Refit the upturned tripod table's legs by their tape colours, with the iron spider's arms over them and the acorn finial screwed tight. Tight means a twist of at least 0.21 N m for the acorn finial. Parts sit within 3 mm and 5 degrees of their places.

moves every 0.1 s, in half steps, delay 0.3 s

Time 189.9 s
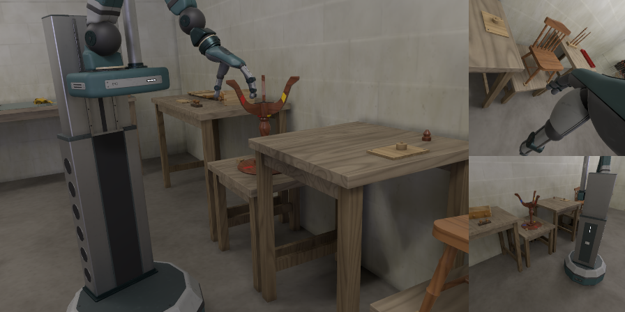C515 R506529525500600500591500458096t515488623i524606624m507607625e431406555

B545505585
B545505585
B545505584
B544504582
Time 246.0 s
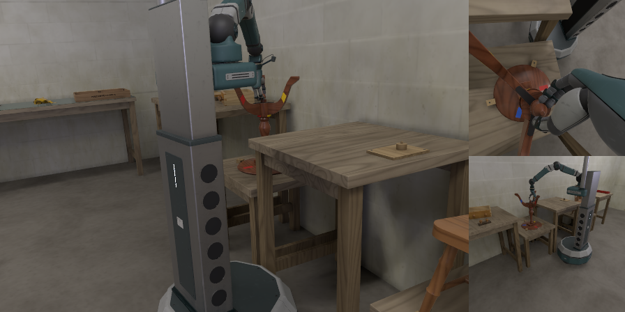C515 R535554738531580552459560431025t515527624i524566626m506568625e510450658

R493504508500572500500t500507500
R494504511500592500500t500507498i499496499m500497499
R496504513500602500500t501508498i499495499m500496499
R498504514502606501500t501508497m500495499
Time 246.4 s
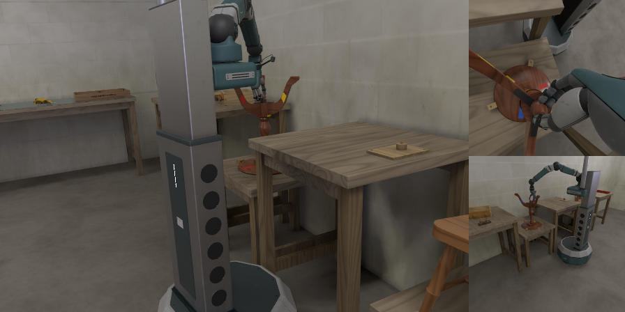C515 R535554738542580543444560442023t515530625i524566626m506569625e509453660

R500504515503608499500
R503504516503608499500
R506504514502608501500
R511502512504610499500
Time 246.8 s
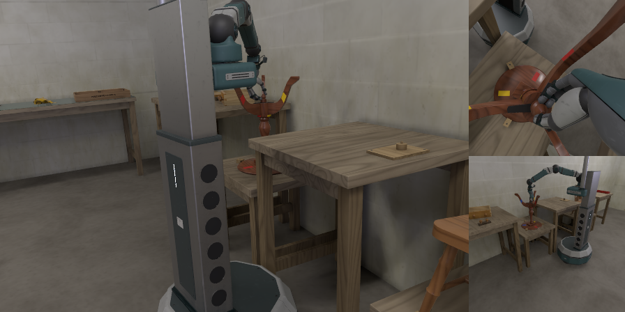C515 R535554739560580504420560495022t515530625i524565625m506569625e509462663

R512502510506612500500
R515502507508614500500
R515502505508614502500
R516504501505612504500t502510498i499496499
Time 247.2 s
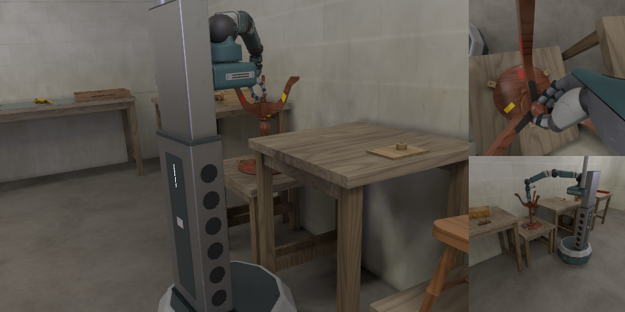C515 R535554740545580461441560554022t515530625i524565625m507569625e511473664

R517504499503612505500t502511497m500495498
R516504497498612506500t503512497i499495499m500494498
R516504495494614506500
R515504492492612506500t503513496i499494498m499493498
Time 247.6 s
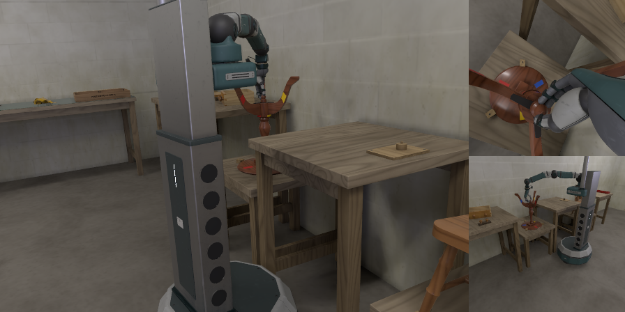C515 R536555740503583444499556583021t514531624i524564625m507569625e515473663

R512504489495612503500t503515496i499493498
R509502486497610501500
R505502483497608501500t503517495m500493498
R503502484497604501500
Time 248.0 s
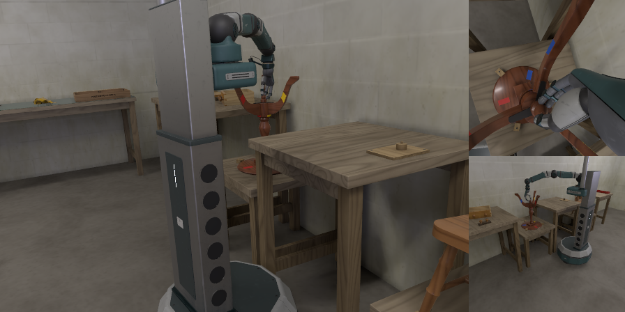C515 R537555740457580459557559557021t514530625i524564625m506569625e518470661

R500502485497588501500
R498502487497566501500
R497502491497536501500t506517495m499491497
hold
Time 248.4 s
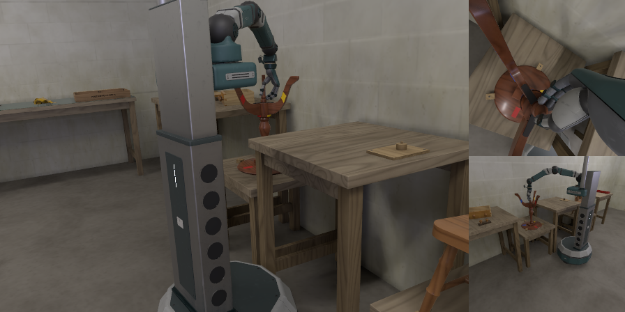C515 R538555739440580500580560501020t512531624i524563625m507569625e518458659

hold
R497500497t505512496i498496498m499493498
R497498497497498501500t502504499i499499499m500498499
R498496499498480499500t500499500i500501500m500501500
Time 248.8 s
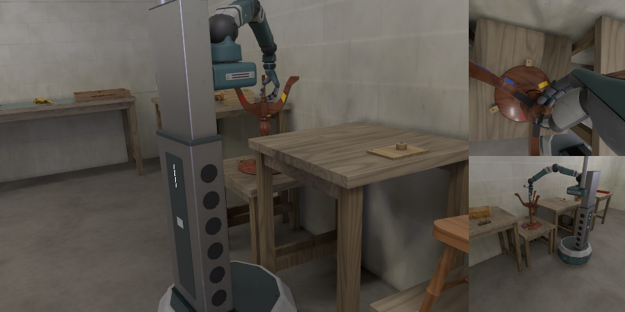C515 R538554739441580513578560483020t512531624i525563625m507569625e518456658

R501496503500456500500t499496500i500502500m500503500
R500496506500430500500t499494500i500504500m500505500
R499498510500412500500t501489500i500509500m500506500
R496500511500404500500t502492500i499508500m500501500
R494500511500402500500t502495500i499504500
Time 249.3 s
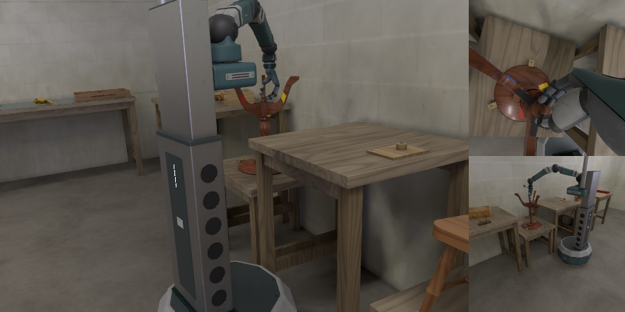C515 R538554739440580500580560500025t512529624i525566625m507572625e519460659

R491500508503402499500t502499500m499498500
R490500505506404495500
R492502504518424491500
R494504498528446486500
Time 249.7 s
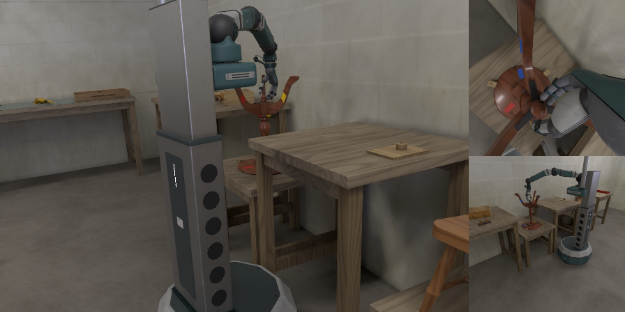C515 R537554740454580461561560552039t514520624i524574625m507574625e518470662

R494504492533456483500
R492506491534458479500
R492508493534460477500
R492508491533462475500
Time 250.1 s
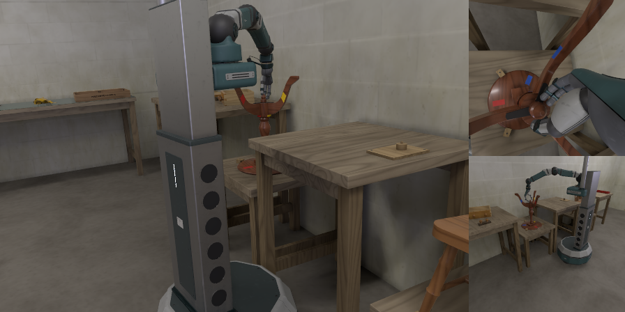C515 R537555740484589457530546584038t515520624i524573625m506574625e515457659

R492506491531462474500
R494508492530464472500
R494512494530466470500
R494514494528470471500
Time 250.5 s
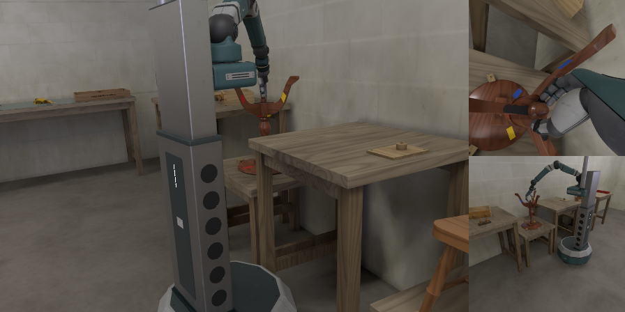C515 R536557739510597479508520598038t515520624i524573625m506574625e512444655

R495510494517480480500
hold
hold
hold
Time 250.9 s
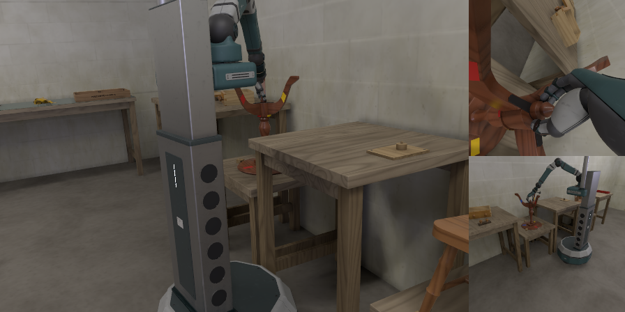C515 R536559738532595504487501599038t515520624i524573625m506574625e511441653

Rt500505500i500496500m500495500
hold
R502502501t500505500i500496500m500495500
Rt500504500i500496500m500495500
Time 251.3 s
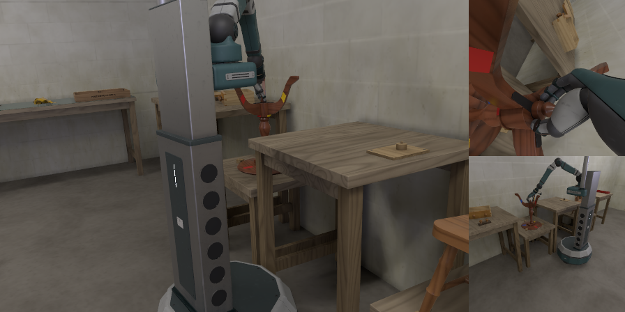C515 R536559738534594505485500599036t515521624i524572625m506572625e511441653

R500500500t500504500i500496500m500495500
Rt500499500i500501500m501500500
Rt501511497i499496499m500496498
Rt502523493i499490497m500490496
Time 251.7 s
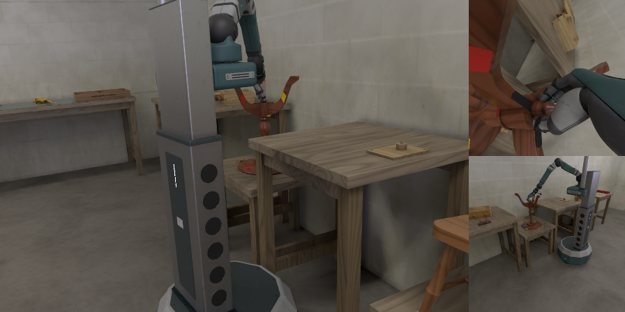C515 R536559739533594505485500599027t515525625i524568625m507567625e511441653

Rt503530489i498485496m499486494
R500500500
Rt503529489i498485496m499485494
Rt501522493i499489497m500489496
Rt501520494i499490498m500490497
R500502500i498490497
R500502500501502503500t501524492i498489497m500489496
R501502503500514513500t501521493i498490497m500490496
R503500503497526522500t501524492i498489497m500489496
R503500503499530525500t503527490i498488496m499487495
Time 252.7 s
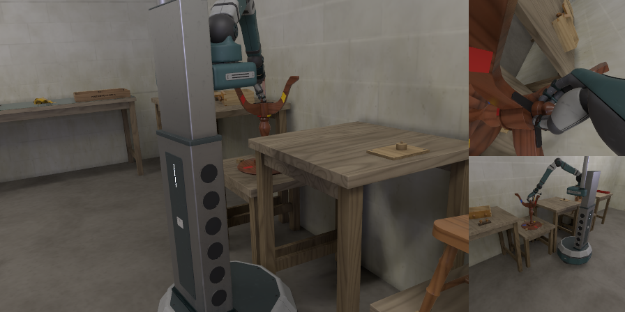C515 R536559739533594505486499599023t516528624i524566625m506565625e511441653

R506500502500532525500t504530488i498487495m499486494
R506500500502534526500t506530488i498488496
R506500500503534524500
R507500498505534523500m499485494
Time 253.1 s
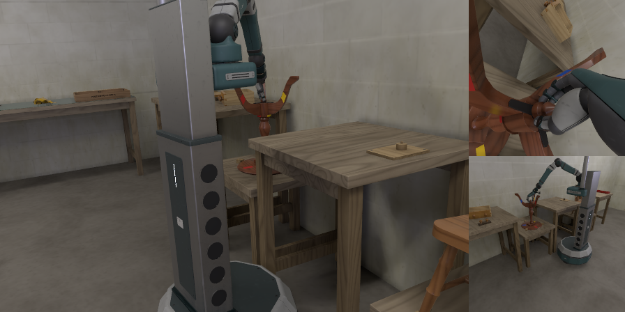C515 R536559739517599499507500600022t512528624i524565625m506566625e512442653

R507500498505534523500
R507500498507534523500t509529488
R507500498510534522500
R508502496510532522500
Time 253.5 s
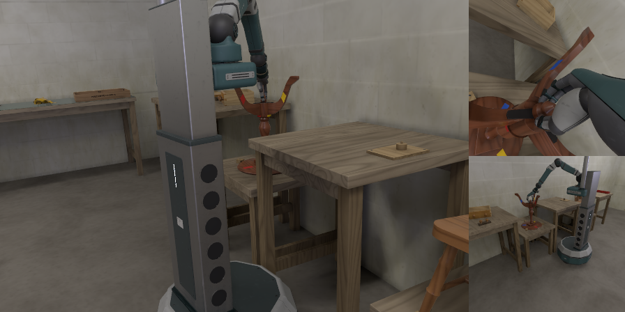C515 R536559739500600501531500595022t511529624i524565625m506567625e513442653

R508502496512534523500
R508502494514534521500t510529489
R508502494514534521500
R508504494516532522500t512529489
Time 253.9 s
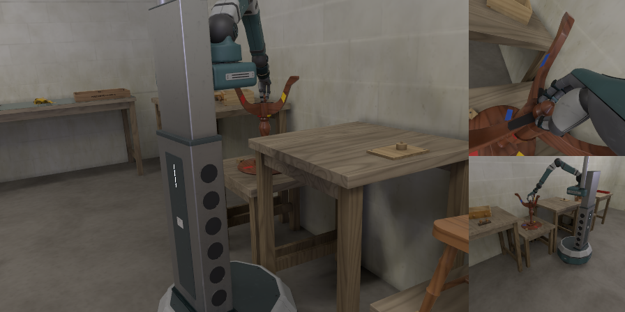C515 R536559739485598510553499585022t510529623i524564625m506567625e514441653

R506504494519532521500
R506504495512520514500
Rt513528489m499483493
hold
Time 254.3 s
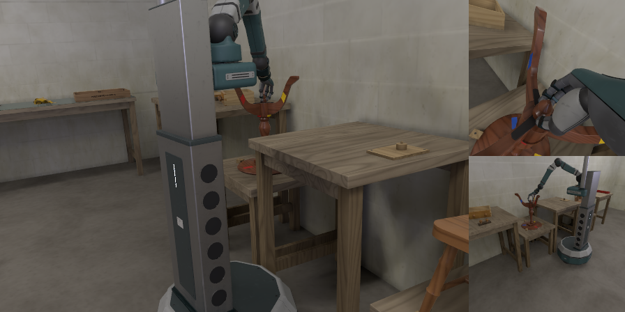C515 R536559738474593527571499571020t510530623i524564624m506567625e515441652

Rt515529489i498488496
hold
hold
hold
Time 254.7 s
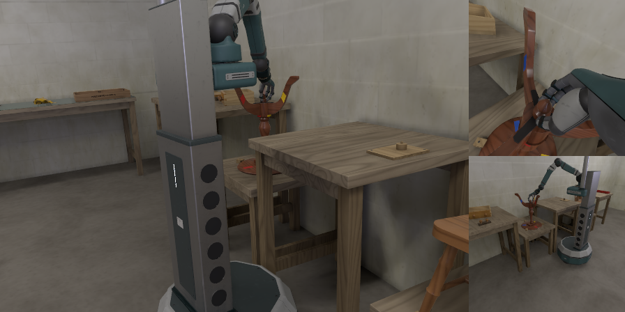C515 R536559738473592530573499568020t511530623i524564625m505566625e515441652

Rt508515496i498494498m501492497
R502500501498498499500t499500500i499500500m500499500
R499500502494488492500t500498500i500502500m500502500
R499500504487476481500t500496500i500504500m499505500
R496498505481462473500t502492500i500508500m500508500
R496498507477450466500t504492500i500508500m501506500
R494498506477444461500t504495501i500504501
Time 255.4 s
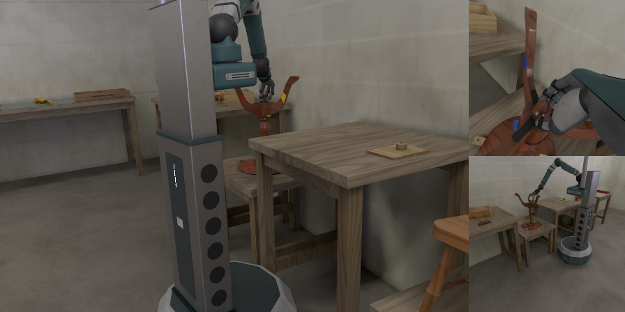C515 R536559738476594525569498572025t510527623i524566625m505567625e515441652

R494498505480444462500
R493500502487444460500m501500500
R492500500492444458500t501501500
R492502500496450461500
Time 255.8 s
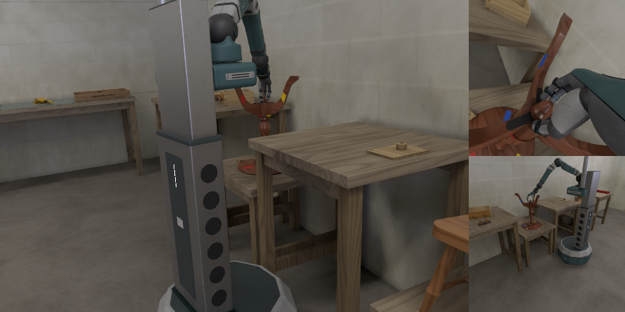C515 R536559739495600504538498593040t514519624i524574625m506574625e513441653

R494502498496458467500
R496502499498468474500
R496500499499478483500
R498500499499488491500
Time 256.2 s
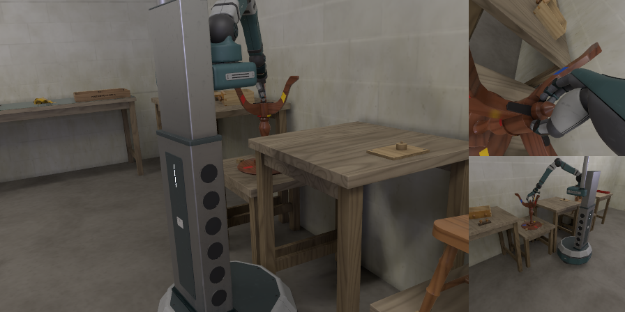C515 R536559739523597502499498600039t515520624i524573626m506574625e511441653

hold
R500500500500500500500
hold
Rt500505500i499493499m500496500
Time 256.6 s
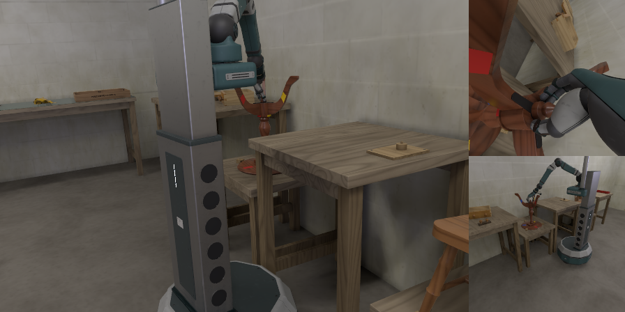C515 R536559739534594505485500599039t515520624i524573626m506574625e511441653

hold
R500502500i500494500m500496500
Rt500504500i500496500m500496500
Rt500504500i500501500m500496500
Rt500499500i500502500m500496500
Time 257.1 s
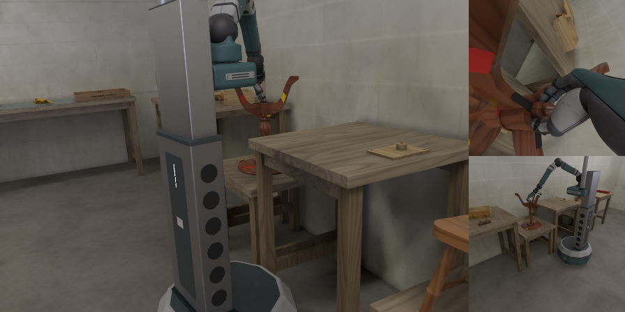C515 R536559739533594505485500599030t515524624i524568625m506570625e511441653

Rm500496500
Rt501511498i499494499m500496499
Rt502521494i499489497m500492496
Rm500493497
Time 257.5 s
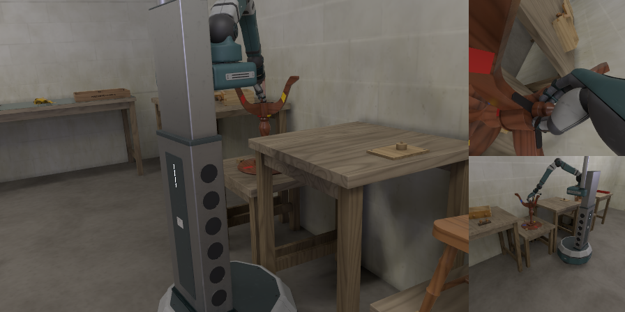C515 R536560739533594505485500599028t515524624i524568625m506566625e511441654

Rt502521493i499490497m499491496
hold
Rt502524492i498488497m499490496
Rt503526491i498486496m500489496
Rt503529489i498485495m500488495
Rt503530488i498484495m500487495
R500502500499502502500
R502500501498514512500
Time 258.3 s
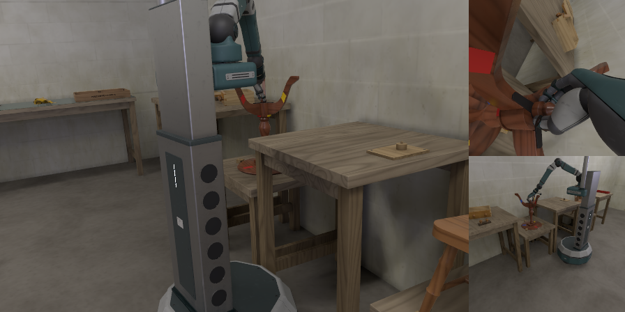C515 R536560739533594505486500599022t515528624i524566625m506564624e511441653

R504500501497526522500
R504500501499532525500
R506500500500532525500
R506500500502534526500t508530488
R506498500503534524500
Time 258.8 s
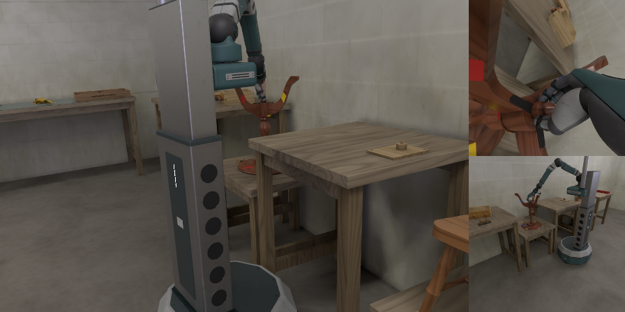C515 R536560739524597501498500600022t512528624i524565625m506564624e512442654

R507498498505532523500
R507500498505534523500t512530489
R507500498507534523500
R507500498508534521500t516530489
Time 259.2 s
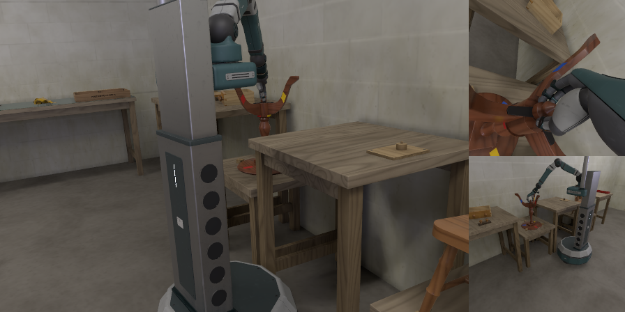C515 R536560739506600499522500598021t509529623i525563625m506565624e513442653

R508500496510534522500
R506500495512534523500t519530488m499485494
R506500495514534521500
R506502494516534522500
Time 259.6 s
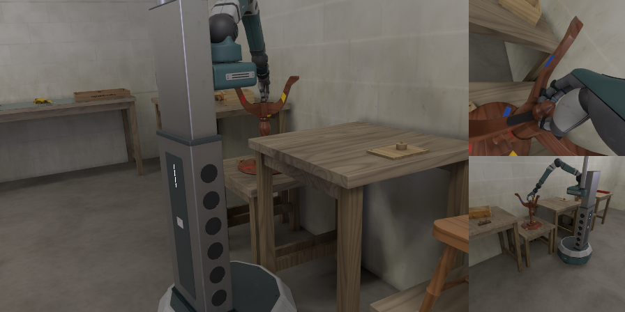C515 R536560739490599505544500590020t506529623i525563625m506566625e514442653

R506502494518534522500t521530488i496486495m499484494
R506504494518532522500
R503504497512520514500t523530488i496485494
R503504499505508506500
